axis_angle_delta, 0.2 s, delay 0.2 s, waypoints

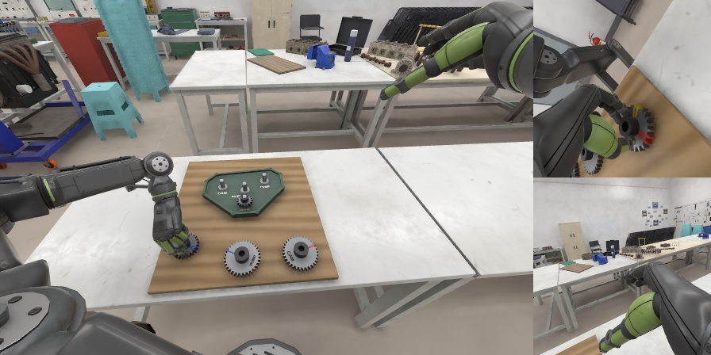R 477 -67 480, 57 58 -58, 82 -41 39, 96, tips 15 -12 123, 21 106 124, 4 106 125, -13 107 122, -28 104 102. L 294 341 45, 10 -31 -95, 96 28 1, 25, tips 15 -24 124, 24 -65 126, 6 -63 125, -10 -40 65, -21 -39 59. Base. Camera 100 28 565, 69 23 -69, 32 -95 0

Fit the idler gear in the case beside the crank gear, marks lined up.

right position: 0.0 0.0 0.0; rotation: 0.67 -0.74 0.03 0.1
left position: 0.0 0.0 0.0; rotation: -0.25 -0.80 0.55 0.6; gripper: 0.9; thumb: 0.2 -2.2 -0.7; index: -0.2 1.3 -0.4; middle: 0.0 0.8 -0.4; ring: 0.0 0.0 -0.3; little: 0.1 0.0 -0.3
base: 0.0 0.0 0.0
